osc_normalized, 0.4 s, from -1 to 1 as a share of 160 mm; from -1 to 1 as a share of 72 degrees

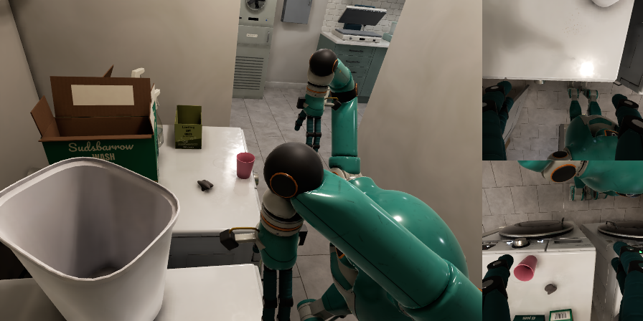R 261 -242 260, 0 0 -100, 0 100 0, 126, tips 0 -75 146, 12 74 147, -12 74 147. L 481 242 260, 0 0 -100, 0 -100 0, 126, tips 0 75 145, 12 -74 147, -12 -74 147. Camera 601 517 702, -16 -81 -57, -99 12 10

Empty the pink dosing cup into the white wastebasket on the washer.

[0.000, 0.000, 0.000, 0.000, 0.000, 0.000, -1.00, 0.000, 0.000, 0.000, 0.000, 0.000, 0.000, 0.000, 0.000, 0.000, -0.009, -0.058, -0.012, -0.014, -0.015, -0.021, -0.91, 0.000, -0.033, 0.013, 0.000, 0.027, 0.007, 0.000, 0.027, 0.007]
